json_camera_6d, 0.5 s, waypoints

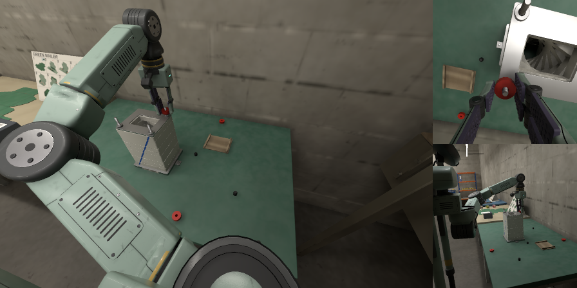R -188 -132 575, 0 70 71, -100 -6 6, 30. Base. Camera 571, 0 -70 -71
{"arm": {"position": [-0.188, -0.132, 0.575], "rotation": [-0.086, 0.709, -0.700, -0.996, -0.061, 0.061], "gripper": 0.030}, "base": [0.000, 0.000, 0.000]}

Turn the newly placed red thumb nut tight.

{"arm": {"position": [-0.188, -0.131, 0.576], "rotation": [-0.053, 0.710, -0.702, -0.999, -0.037, 0.038], "gripper": 0.045}, "base": [0.000, 0.000, 0.000]}
